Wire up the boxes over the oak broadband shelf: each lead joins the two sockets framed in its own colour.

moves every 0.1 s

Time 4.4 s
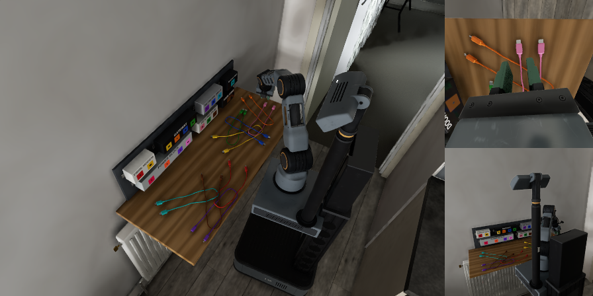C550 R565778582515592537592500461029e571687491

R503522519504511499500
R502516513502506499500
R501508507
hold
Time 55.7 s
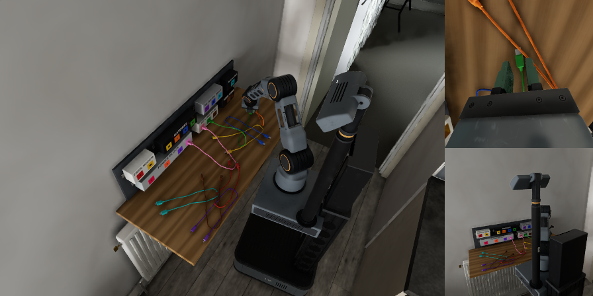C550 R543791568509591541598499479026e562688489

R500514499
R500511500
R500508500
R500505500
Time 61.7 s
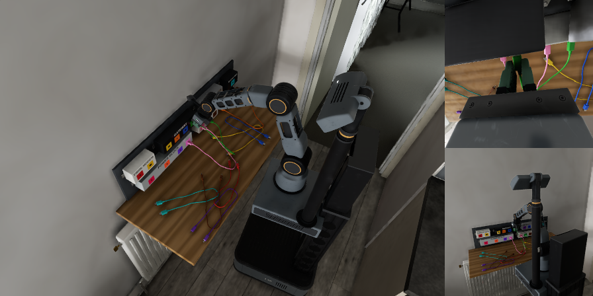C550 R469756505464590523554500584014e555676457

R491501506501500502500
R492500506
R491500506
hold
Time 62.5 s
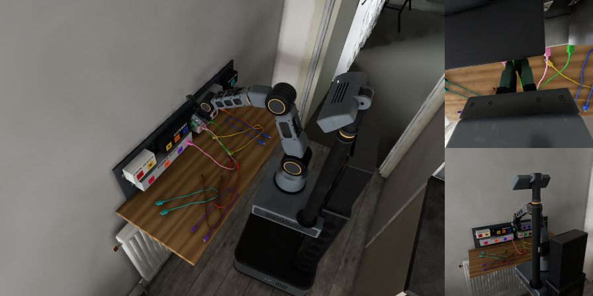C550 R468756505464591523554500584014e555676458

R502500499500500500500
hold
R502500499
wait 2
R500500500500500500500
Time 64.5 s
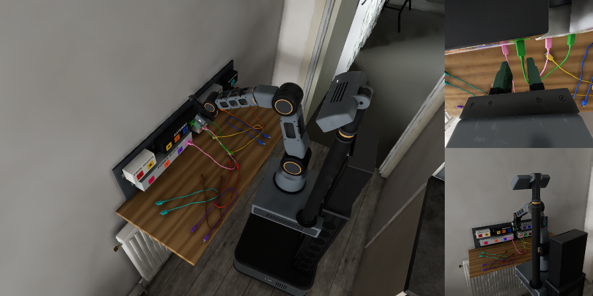C550 R473752499463590522550500587030e562673453

R504492451500483500500
R499497447499481500500
R497501446499481500500
R497505445500481500500
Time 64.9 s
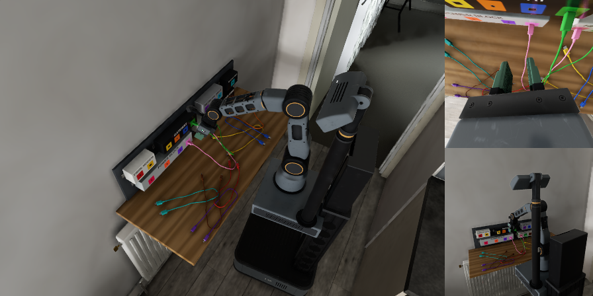C550 R473750478459590512527500596030e569672448

R498507445500480500500
R497510446499480499500
R497512447499480500500
R497514446499480500500
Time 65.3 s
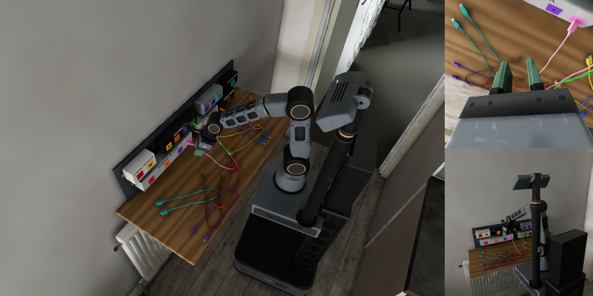C550 R472754455458591500499499600030e570671445

R498514446500480500500
R498515447500481500500
R498517447499480500500
R498518447499480500500
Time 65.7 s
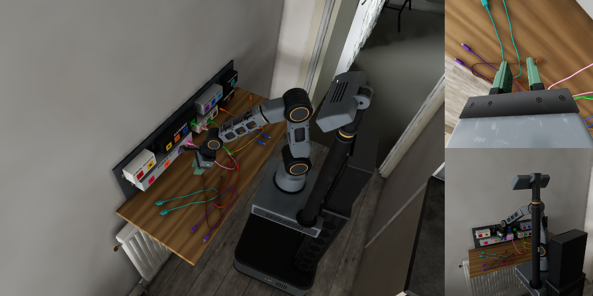C550 R472760433459591489472499596030e566672443

R498519448500480500500
R498520449500480500500
R498523450499480500500
R498525450499481500500
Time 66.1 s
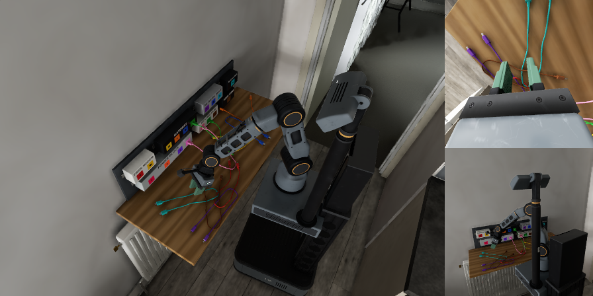C550 R471768412464591478446499584030e557674439

R498527452500481500500
R498527454500481500500
R499526458499482500500
R500522464499485500500
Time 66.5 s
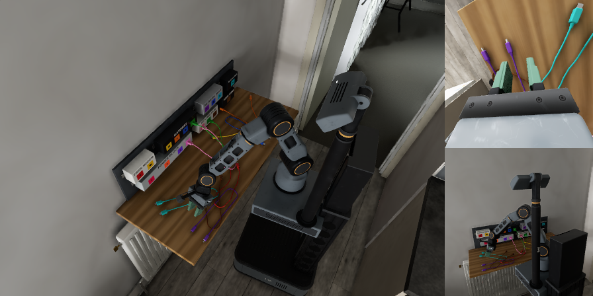C550 R471778396470591471428499570030e547679431

R500515472499490500500
R500509481500494500500
R499504491
hold
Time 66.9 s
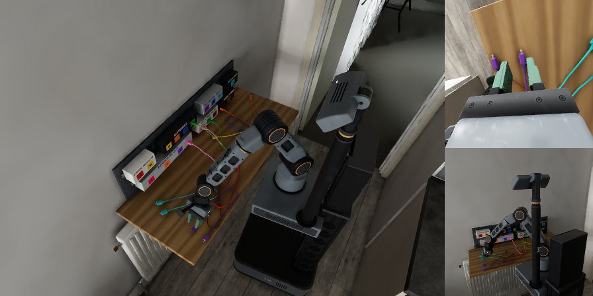C550 R471784385475591467420499559030e543682427

hold
hold
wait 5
R501500500
hold
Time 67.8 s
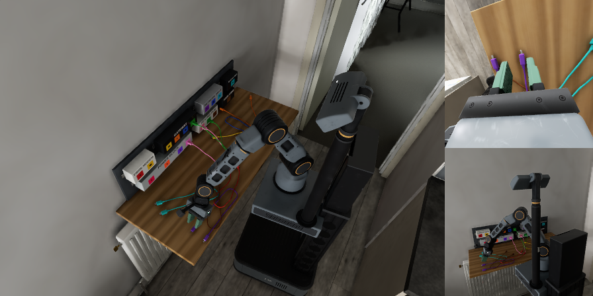C550 R471784385475591467420500560030e543682427

hold
hold
R500505502500500499494
R499510503501499499500
R499515504502499498500
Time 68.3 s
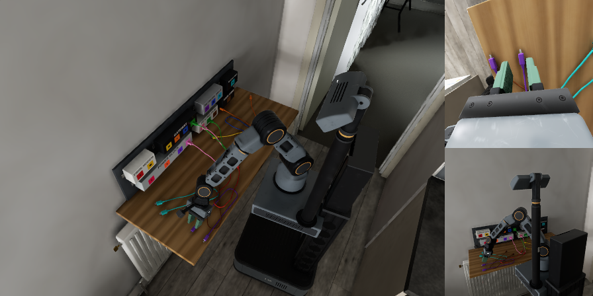C550 R471786386476591467419500559024e541683427

R499517503
R499518502
R500517502
R500514501
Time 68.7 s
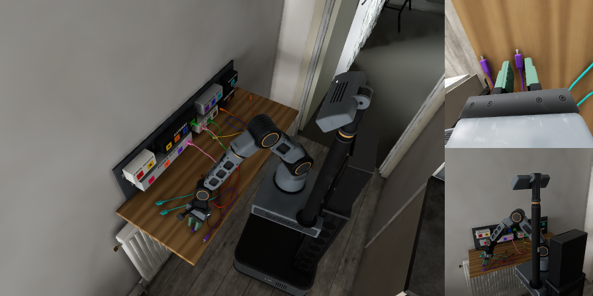C550 R471794387477592468419500559024e537686426

R500511501
R500508500
R501505500
hold
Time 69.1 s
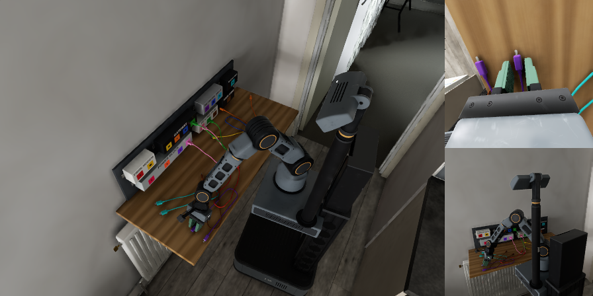C550 R471796387477592468419500559024e535688425

R500501500
R500501500500499499476
hold
hold
hold
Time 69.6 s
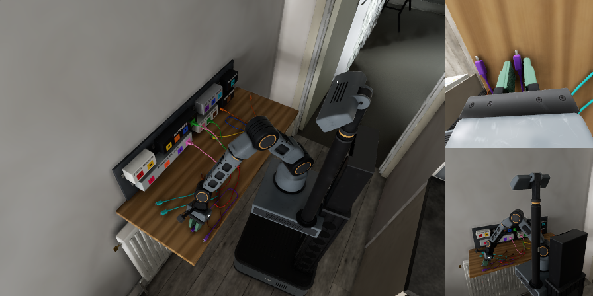C550 R470796387478592468419500558020e535688425

hold
hold
hold
hold
R501491499500501500500
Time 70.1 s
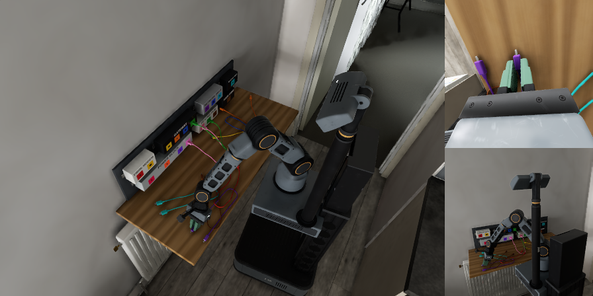C550 R470796387478592468419500558011e535688425

R501479500500502500500
R500464502500505500500
R500456504500510500500
R501450506500513500500
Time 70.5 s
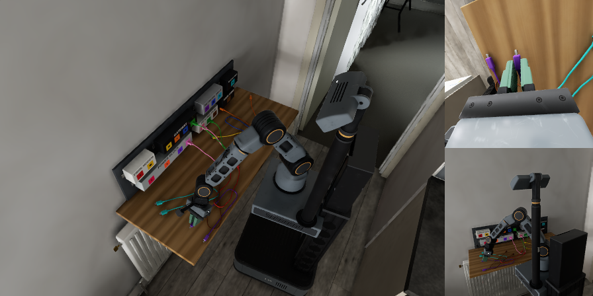C550 R470784388475592470423501564011e543682428

R503447508500514500500
R503446510500515500500
R503446511500515500500
R503446511500515500500
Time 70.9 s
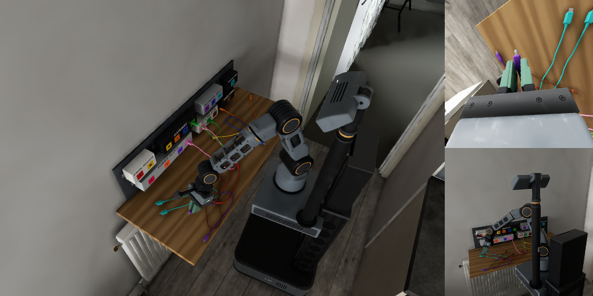C550 R472762391469592475438501579011e556675433

R503446511500515501500
R503447510500515501500
R503447510499514501500
R502446510497512506500
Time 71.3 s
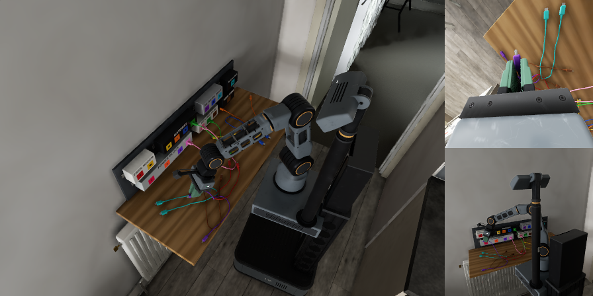C550 R473739395464591482456500590011e567672438

R502445510495510511500
R502446510494508515500
R501446510494507516500
R501445510495507517500
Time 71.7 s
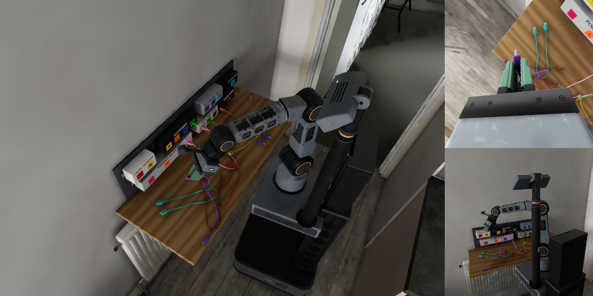C550 R473716400445581480467500595011e579670443

R501444510495507517500
R501444510495507517500
R501445510495507517500
R502445510496508518500
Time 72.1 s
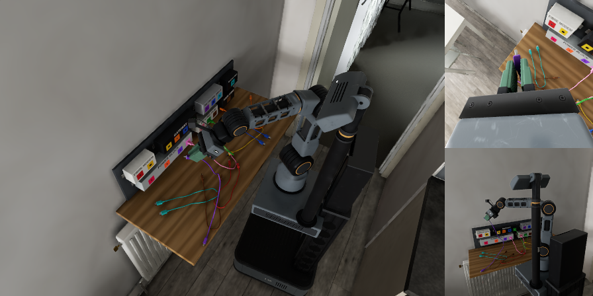C550 R474693404425564482477501597011e589671448

R502443510497507518500
R502443510497507517500
R501443511497506518500
R502443511498505518500
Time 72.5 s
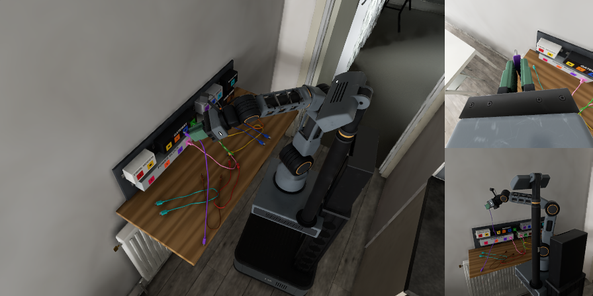C550 R474670408410542488487500599011e593672450

R503443511498504518500
R503443510498502518500
R503444510498501517500
R502446510499501512500
